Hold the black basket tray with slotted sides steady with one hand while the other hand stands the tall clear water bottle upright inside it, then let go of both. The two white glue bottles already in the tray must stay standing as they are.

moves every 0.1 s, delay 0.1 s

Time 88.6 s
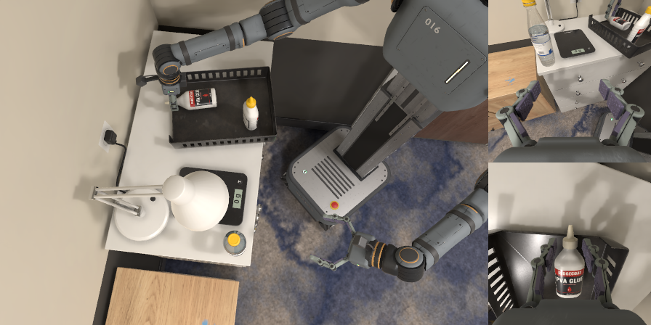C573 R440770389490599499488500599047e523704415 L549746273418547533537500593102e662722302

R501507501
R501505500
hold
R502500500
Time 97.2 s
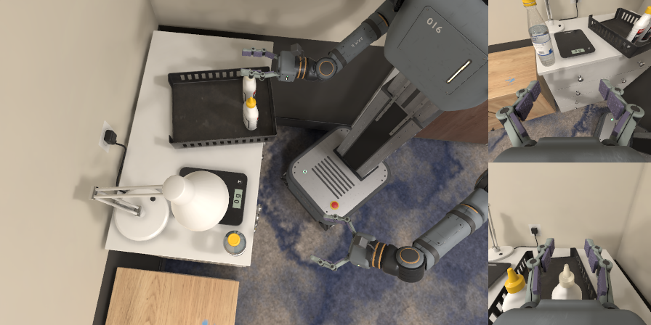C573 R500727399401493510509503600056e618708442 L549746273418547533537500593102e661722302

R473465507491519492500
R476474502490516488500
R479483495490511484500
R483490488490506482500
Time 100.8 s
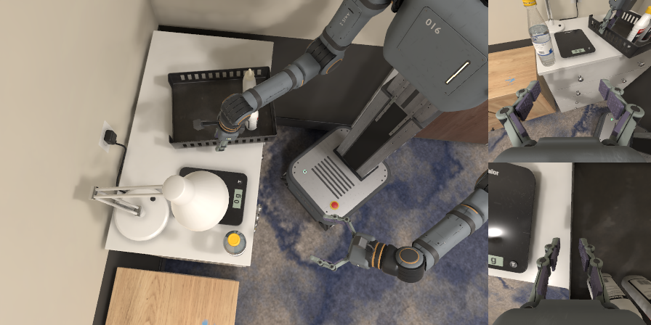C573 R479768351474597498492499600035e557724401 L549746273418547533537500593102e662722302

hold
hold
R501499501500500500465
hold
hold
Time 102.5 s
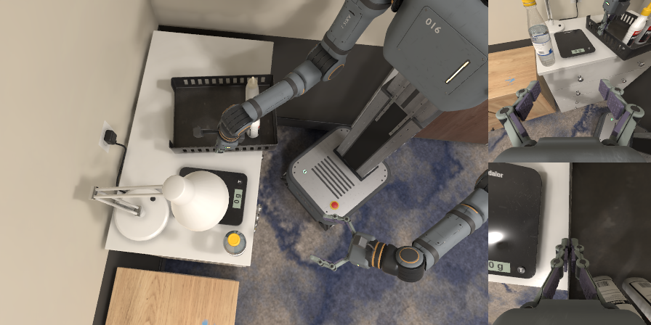C573 R479769344474596501498498600003e558723395 L549746273418547533537500593102e662722302

R502499480498507500500
R502499482498506500500
R501499486498505500500
R501499489498504500500
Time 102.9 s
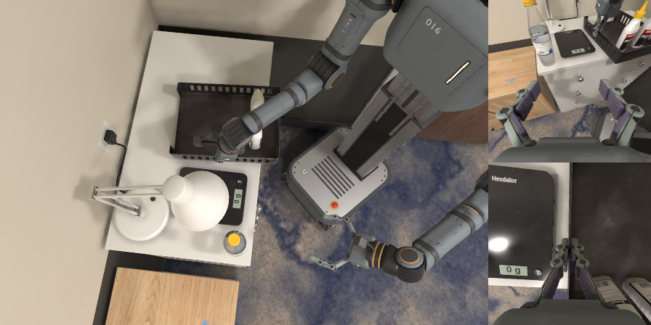C573 R479769337474596503506498600003e557721388 L549746273418547533537500593102e662722302

R501499491498503500500
R501499492498503500500
hold
R501499498
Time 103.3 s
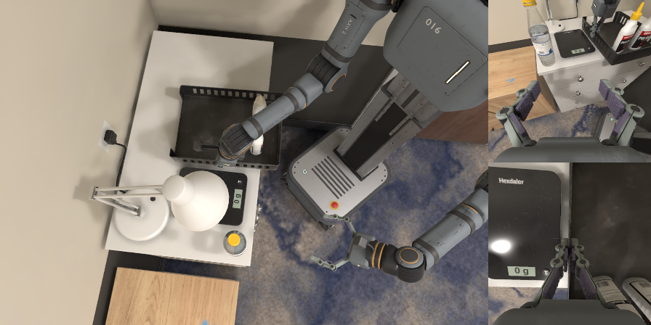C573 R480769334474596504510498600003e557720384 L549746273418547533537500593102e662722302

hold
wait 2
R500499500498502500500
R500499500498503500500
R500499499498504500500
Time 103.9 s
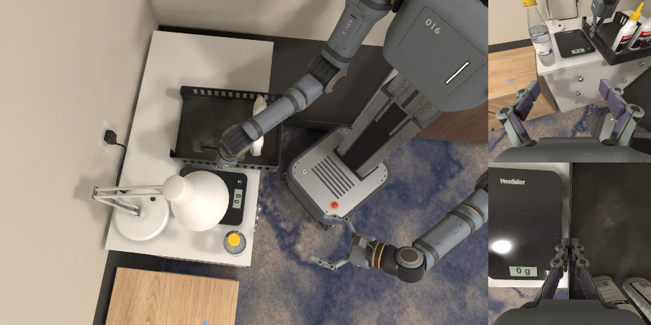C573 R480769333474596504510498599003e557719384 L549746273418547533537500593102e662722302

R500499499498504500524
hold
hold
hold
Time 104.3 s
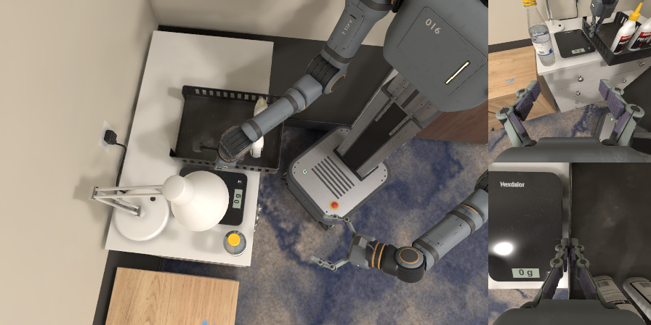C573 R479769332474597504514499599007e556719383 L549746273418547533537500593102e662722302

R500499502
hold
R500496501 L500500502501500500500
R503482500 L498502506506500499500
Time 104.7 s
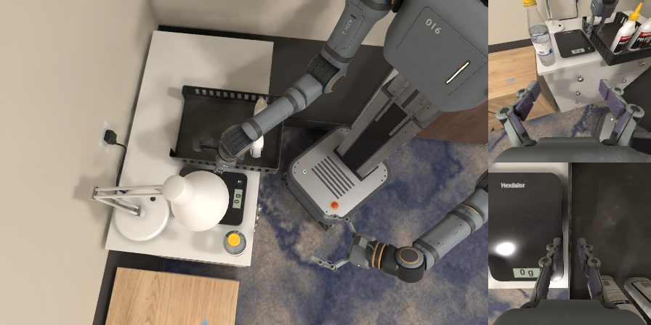C573 R479769333474597504514500599030e556719383 L549746273418547533537500593102e662722302

R505467498498501500500 L496505511512501499500
R506461493492504500500 L494508516517502498500
R505465489486508500500 L493510518519502498497
R504475485482510499500 L492510520520502497500
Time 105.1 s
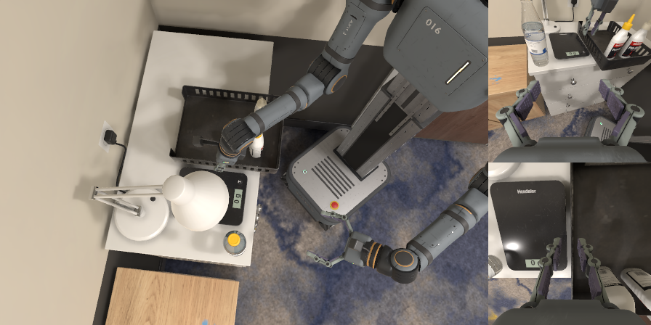C573 R481759331474597499517506598030e557719383 L547749277419542541538485591102e659723303

R502482484480511499500 L492510520521502497500
R502486483480510498500 L492510520521502496500
R502487483480510497503 L492511520521502496500
R503488483480510496500 L492511520521502496500
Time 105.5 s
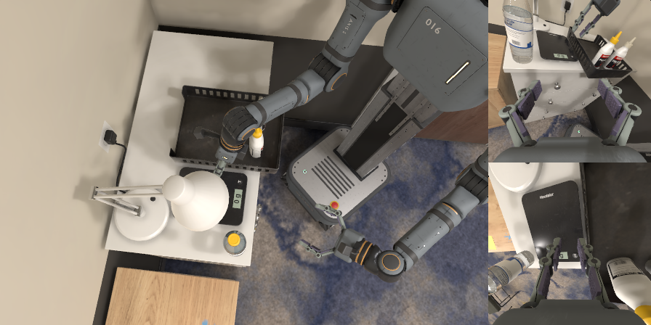C573 R481752325474594479530528591030e558720385 L544753284422533553539461583099e652725306

R504488483480510496511 L492511520521502495500
R504488483480510495500 L492511520520502495497
R505489483480510494511 L493511520520502494500
R506491483480510492500 L492511521520502493500
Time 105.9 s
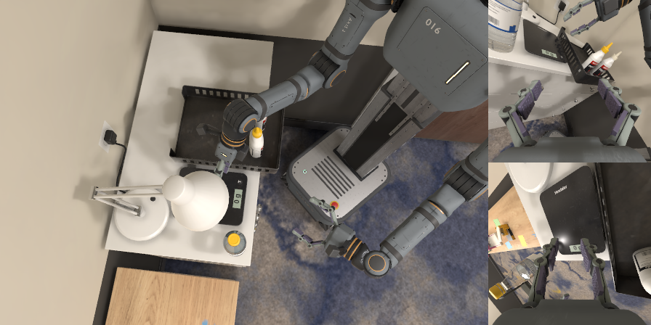C573 R482748318475588460543547577042e558722389 L541757291425522562538438569098e644726308

R506492483481510491514 L492512521520503492500
R505494484482509490500 L492512521519503492500
R505496484483509489514 L493512521519503491500
R505497484484510487500 L493512521519503491500
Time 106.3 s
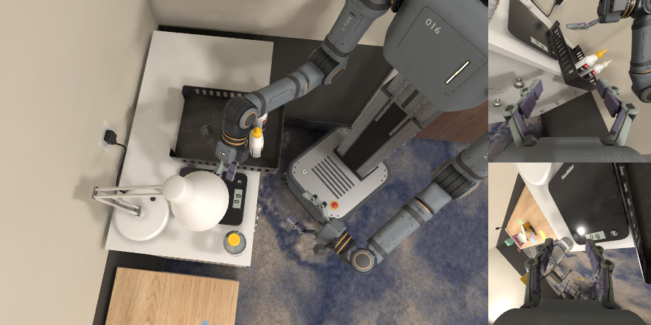C573 R484746312479580444557557559062e558723392 L538762298429513569533420550096e637725309

R506497484485510486514 L492513521518503490500
R506498484486510486500 L493513521517503489500
R506498485487510485514 L493513522517503487500
R506496485488511484500 L493513522517503487500
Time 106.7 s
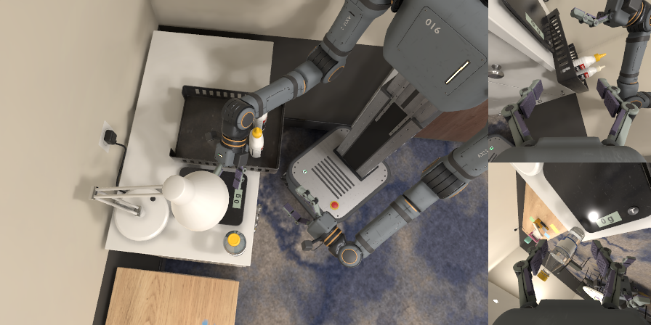C573 R486745306483572432573555540081e557723394 L535767305432505573524407528096e629724309

R506495485489511483515 L493513522516503486500
R506495485490510483500 L494512521514502487500
R505495485490510483513 L495510519512502488500
R505496486491510482500 L497507515510502490500
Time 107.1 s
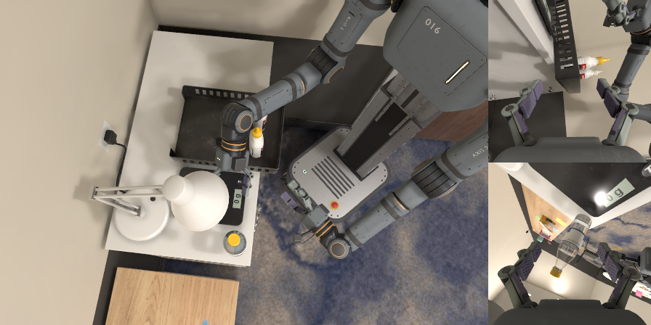C573 R487744300488565425588542523100e557723393 L532772313435501576508401508096e621722309

R506496486492510481500 L498504511507502493500
R506497486494510481500 L499502507
R506497486494509481500
R505497487495509483500 L501499501500500499500
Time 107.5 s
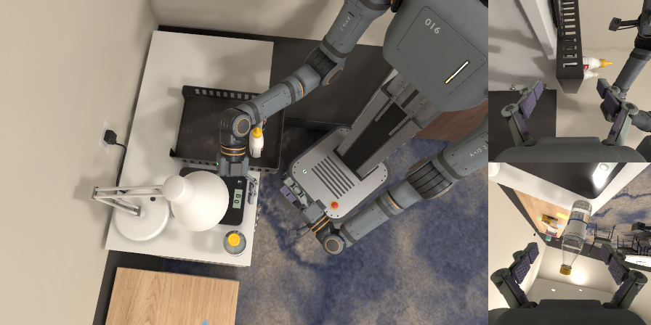C573 R489743295493560420597522508106e556722391 L531774317437500577500400500096e617720308

R505497488496508484500
R504497491497506488500
R503498494497504491500
R502499497498502495500
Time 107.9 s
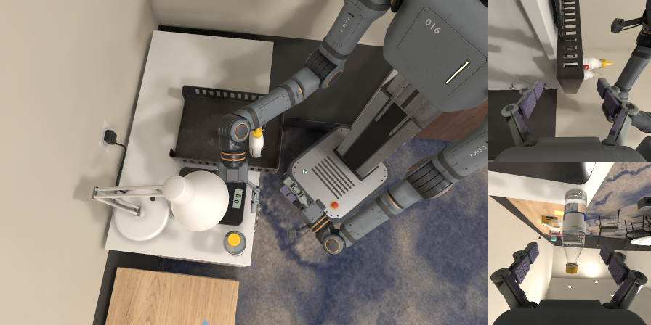C573 R490743290496557418600503498106e555721388 L531774317437500577500400500096e617720308

hold
hold
hold
R503505489501500500500 L495498509
R505512477 L488498518
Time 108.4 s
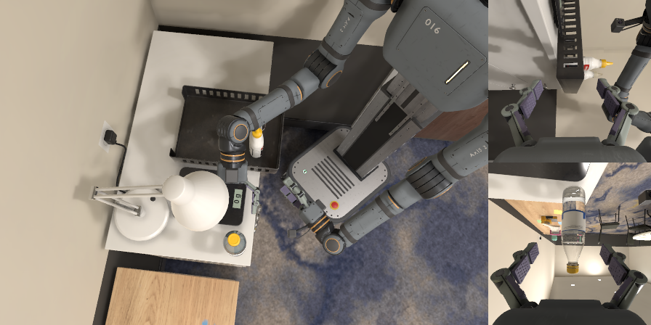C573 R490743290497556417600500497106e555720388 L531774317437500577500400500096e617720308

R506518467501500500500 L481498525500500501497
R504519464501500500500 L479498525
R502519465 L481498523
R501517468 L486498520
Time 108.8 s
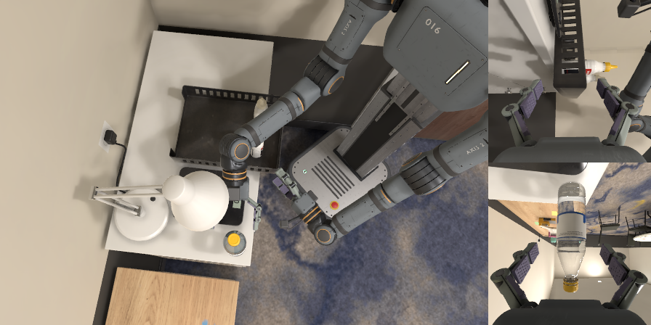C573 R492750278498557418600499497106e554717380 L524773325437499577501400500093e613719310

R501513476 L490498515
R502508484 L494498511
R502503492
hold
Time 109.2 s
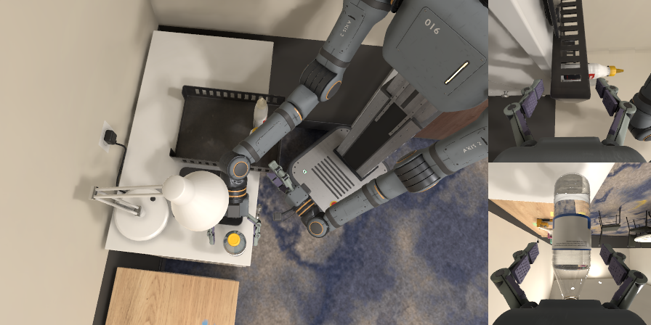C573 R492755269498557418600499497106e551712373 L520773330437500577501400500093e609717312

hold
R501499501500500500460 L501498501500500500462
R501499501500500500460
R501499501500500500460
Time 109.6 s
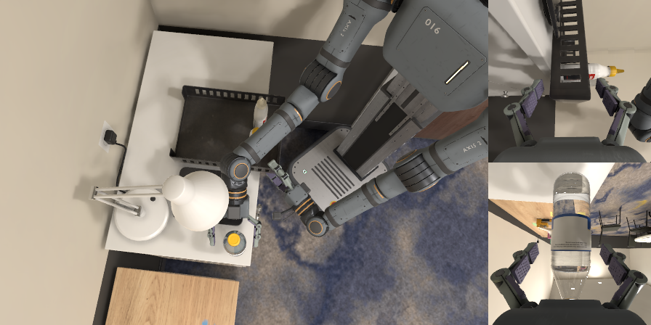C573 R492755269498557418600500497106e551711373 L520773330437500577500400500093e608716312

R501499501500500501460 L502498501
R501499501500500501460
R501498501500500500471
R501498501
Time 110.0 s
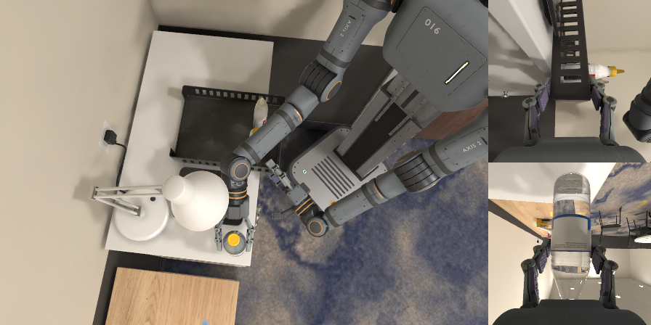C573 R492755269497557418600500497063e551711373 L520774330437500577500400500064e608716312

hold
R501497501
R500487502
R499476504
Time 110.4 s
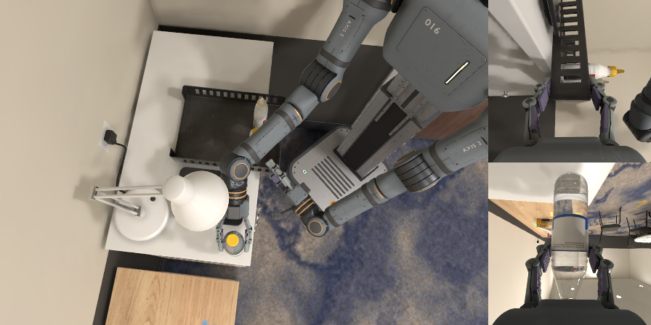C573 R492755269498557418600500497058e551711373 L520774330437500577500400500064e608716312

R497468509500499501500
R497471513
R498480511
hold
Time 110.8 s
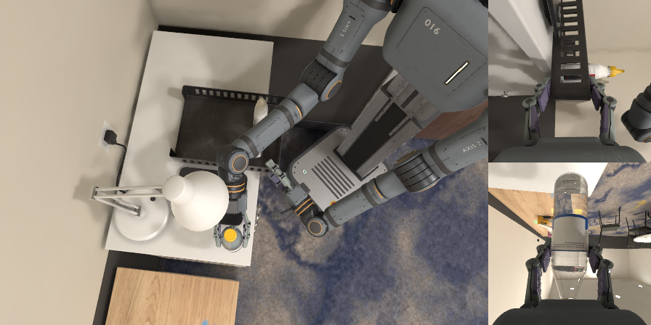C573 R490746272498558419600500498058e551712374 L519774330437500578500400500064e608716312

R501495502
R502497501
hold
hold
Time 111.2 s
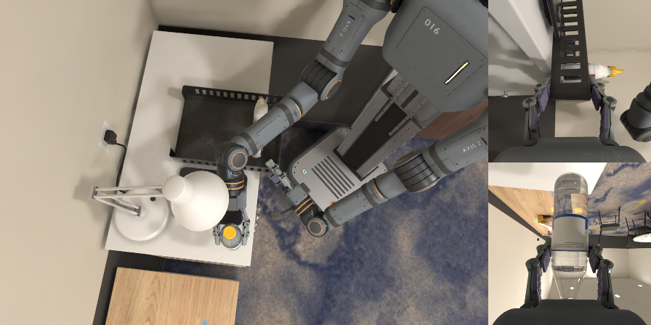C573 R490744272498558418600500498058e551713375 L519774330437500578500400500064e608717312

hold
L503497501
L503496502
hold
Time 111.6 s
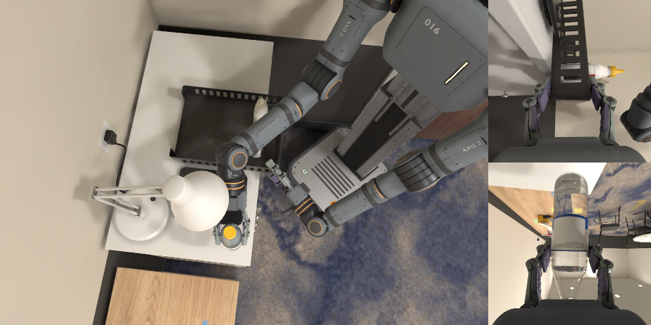C573 R490745273498558418600500498058e551713375 L519774330437500577500400500064e608717312

hold
hold
hold
R500494518
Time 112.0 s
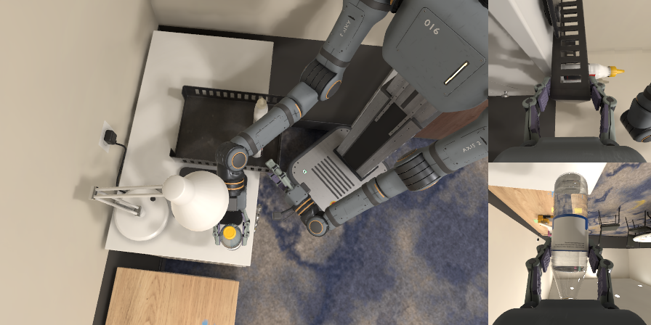C573 R490745272498558418600500498058e551713375 L520774330437500577500400500064e610718313

R498491535
R494487552
R492483560
R490480563
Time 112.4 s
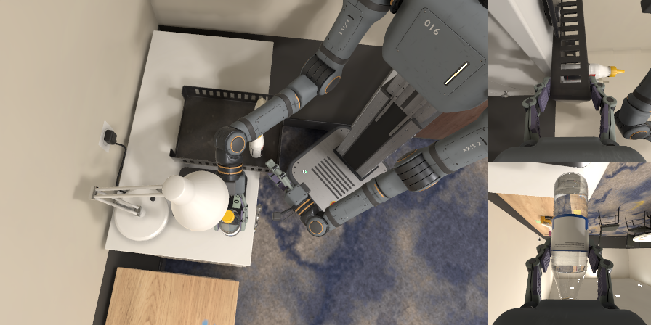C573 R488742285498558418600500497058e553717382 L520773330437500577500400500064e609718313

R489479563
R488479563
R487479563500500500500
R486479563
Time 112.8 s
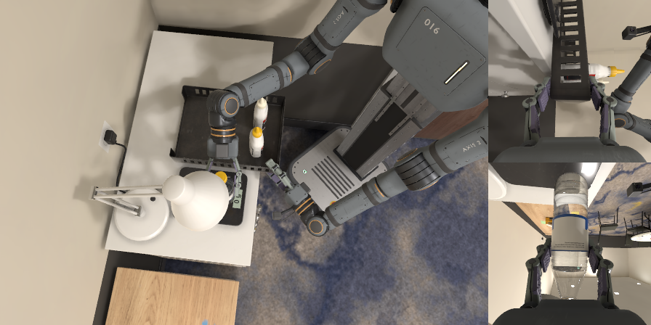C573 R484735307498558418600500497058e549721400 L520773330437500577500400501064e610718313

R485481563
R484484563
R483490564500501500500
R482502562
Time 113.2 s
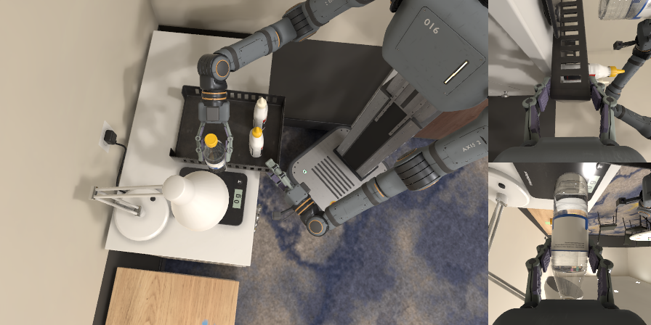C573 R478729329498558418600500497058e541717424 L520773330437500577500400501064e609717313

R482515557
R486530545
R490540531 L503497500
R495542517
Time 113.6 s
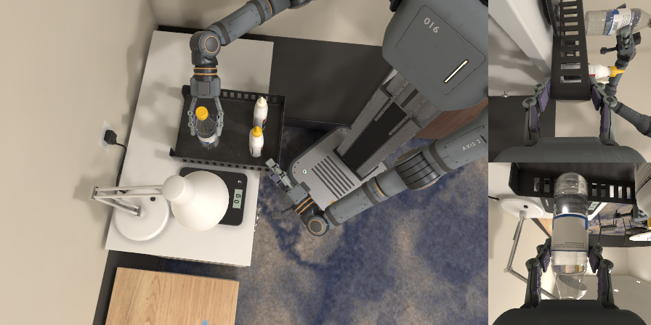C573 R471736348498557418600500497058e538707444 L520773330437500577500400501064e609717313

R499538508
R501529504
R503521502
R503513502
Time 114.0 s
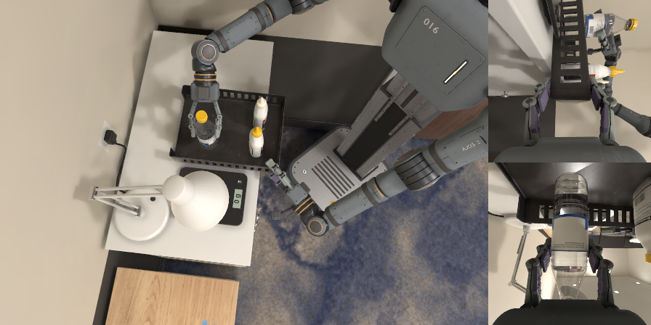C573 R470750351497557418600500496058e541710442 L519773330437500577500400501064e609717313

R503508501
R502503501
hold
hold
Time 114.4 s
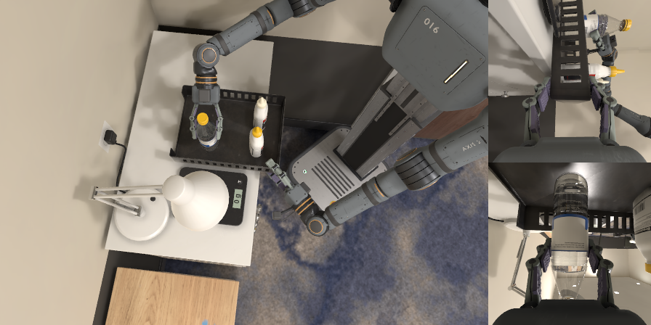C573 R470754352497557418600500496058e542711440 L520774330437500577500400500064e609717313

R502499500500500500538
hold
hold
R502499500
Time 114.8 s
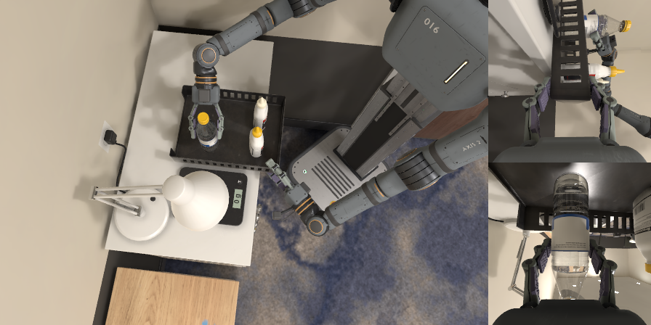C573 R470754352498557418600499497070e542712440 L520774330437500577500400500064e609717313

hold
hold
R502497503
R502492516500500501500
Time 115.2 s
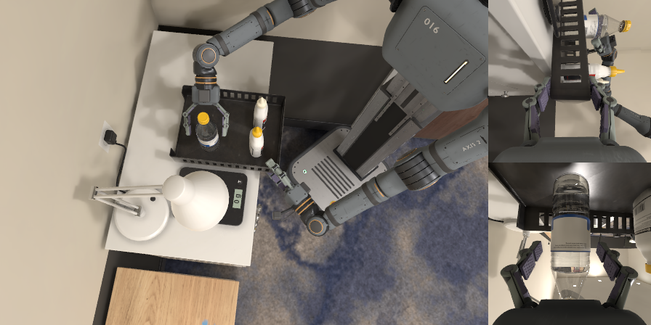C573 R470754352498557418600499497096e542712440 L520774330437500577500400500064e609717313

R502487530501499502500 L503496500500500500528
R502486537503495505500
R501487534506491508500
R499494523509487510500
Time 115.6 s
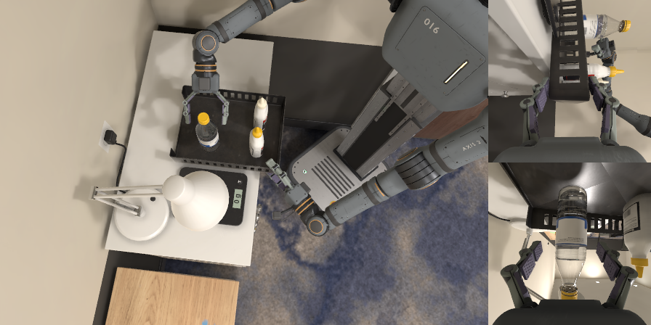C573 R470750362498559419600503500096e541706449 L520773330437500577500400501073e610718313

R496500512511486511500 L502500499
R494505504512485512500
R493507501512485512500
R494506501513485511500
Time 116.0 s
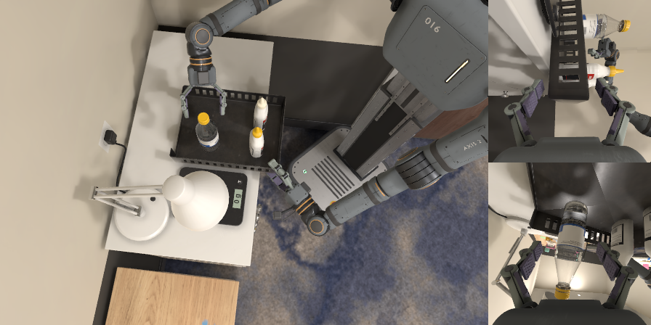C573 R468751366502569428597516518096e537703449 L520773330437500577500400500092e610718313

R495505503513486511500 L504498500
R494504504514487511500 L511498492
R494504505514487511495 L519498481
R493502507515488511500 L526497471
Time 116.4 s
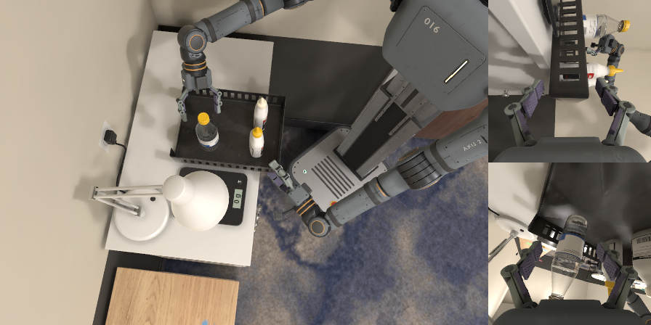C573 R465753367504580441589524538096e535705442 L521773329437501577500400501092e611718313

R493501510515488512486 L529496466500500500500
R494499514514488513500 L530493465498500498500
R495499518513488514478 L530491467495500496500
R496498521512488515500 L528487471494500495500
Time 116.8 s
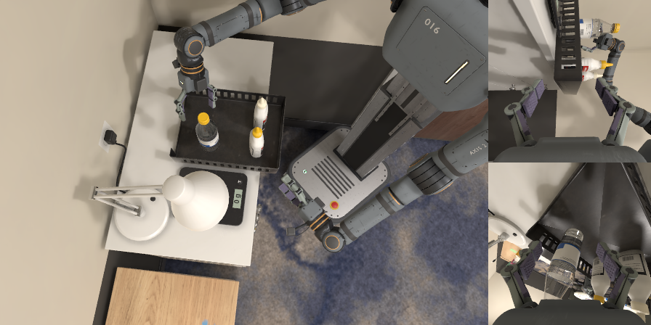C573 R462754371499590456578528556096e533707438 L531772316437503577498400502092e619722311

R498498523511488515469 L524485475494500495500
R501497522511488515500 L519485480495500497500
R503498520510487514473 L513487485497500498500
R504499518511487514500 L508492491
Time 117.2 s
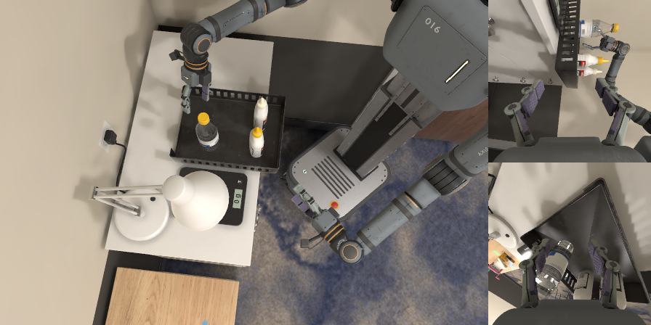C573 R462754379488594468563532571063e535705443 L539767308437513577492401510092e631725311

R505500517511486513491
R504500516512486512500 L502498499500500500500
R503500516513486512488
R501501517514487511500
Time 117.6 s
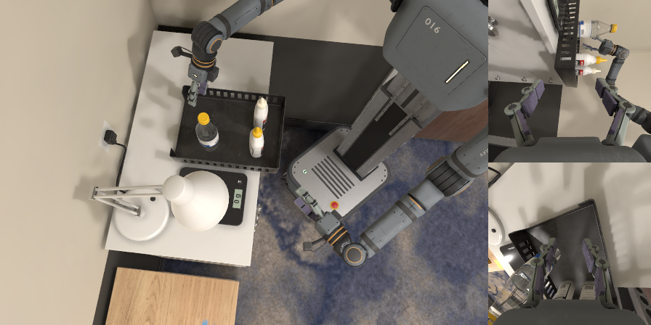C573 R462754385477595478544530585047e537702450 L540766306437514576491401511092e633725311

R500502518515488511491
R498502518516489510500
R498501517516489509500
R499501516516490508500
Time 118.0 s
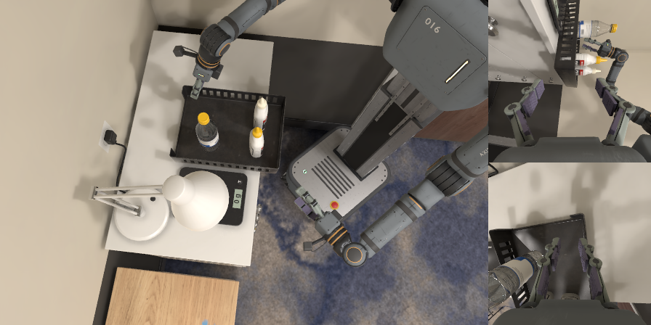C573 R462755391467594492527518595034e540702452 L540766306437514576491401511092e633725311

R500501514515490507500
R500501511512492506500
R501500508509494505500
hold
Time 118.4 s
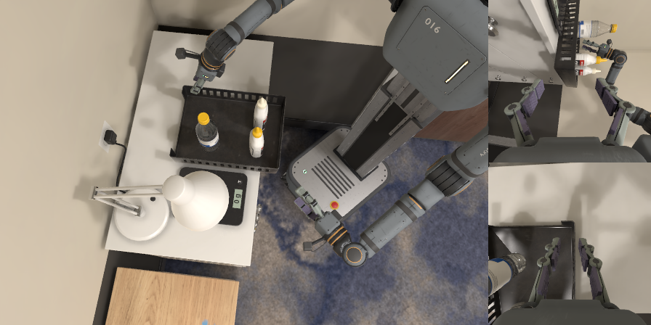C573 R461756396459591503515503599034e542705451 L540766306437514576491401511092e633725311

hold
hold
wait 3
L501500499
L501501499
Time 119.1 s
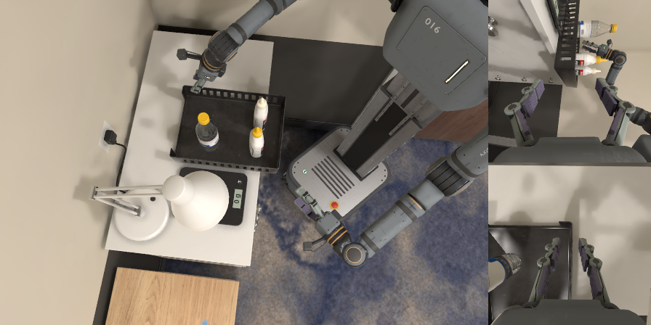C573 R461756397458591505513500599034e543706451 L540766306437514576491401511092e633725311

hold
hold
hold
R498510502500499500500
R494522504
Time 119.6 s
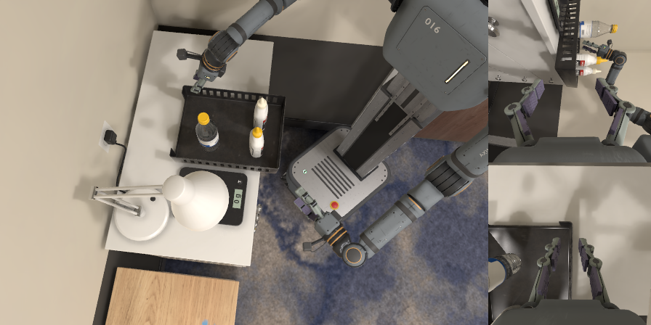C573 R461756397458591505513500599034e543706451 L540766306437514576491401511092e632725310

R492529504
R493528503500499500500
R496521501
R498514500
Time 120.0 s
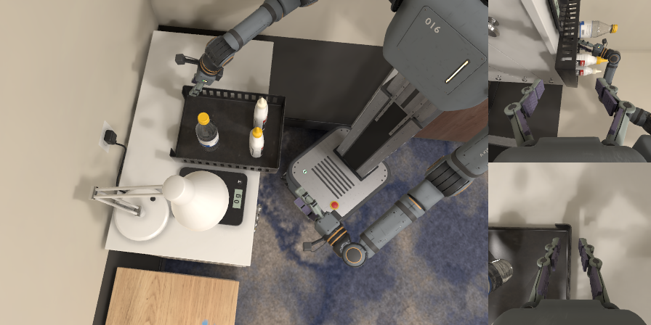C573 R458765398458591505512500599034e545710447 L540766306437514576491401511092e632725310

R500506500
R501502500
hold
R502499500500500500466
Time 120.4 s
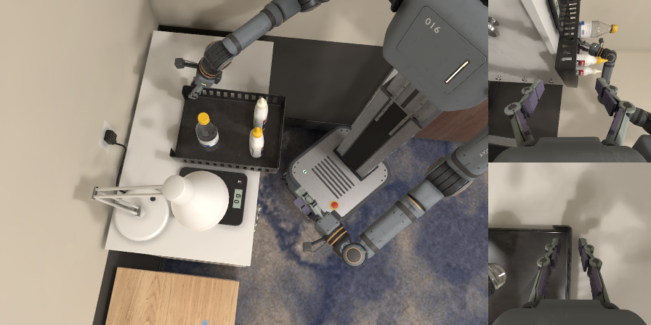C573 R457769398458591505511500599034e546711445 L540766306437514576491401511092e632725310

hold
hold
hold
hold
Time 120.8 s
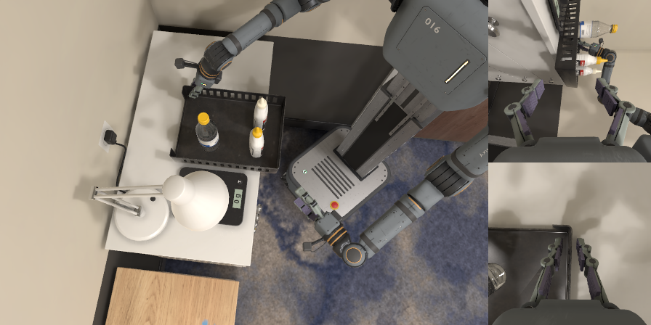C573 R457769398458591505511500599020e546711445 L540766306437514576491401511092e632725310

hold
hold
hold
R501498501
